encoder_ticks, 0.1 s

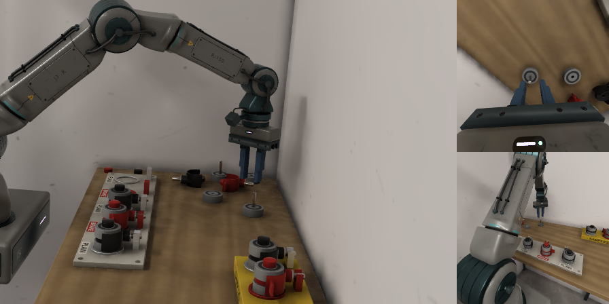R joints -6 41 15 75 -11 66 -33, 648 159 98, 1 0 -100, -82 57 -1, 28. Torso joints 463. Camera 534 -1404 543, 4 97 -24, 100 -2 8
1979,2509,2221,2897,1923,2796,1675,28,463

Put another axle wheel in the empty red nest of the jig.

1979,2514,2220,2899,1922,2784,1676,28,463
